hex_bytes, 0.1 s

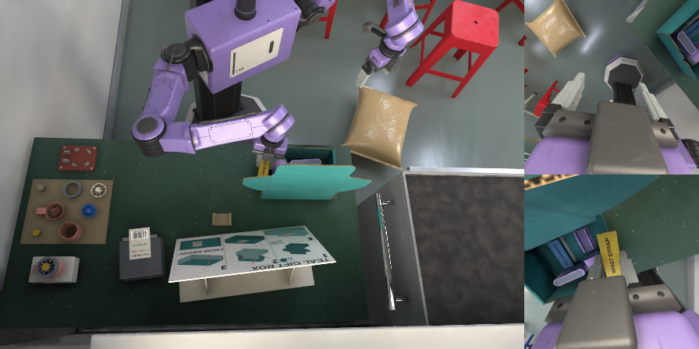R 125 1081 438, -4 98 -18, -99 -1 17, 30. L 443 933 683, 0 100 0, -84 0 -54, 94. Base. Camera 1214, 10 93 34, 99 -11 0

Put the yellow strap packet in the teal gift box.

7ED6CB7F980A80679EFFF800800800800800800000800800800
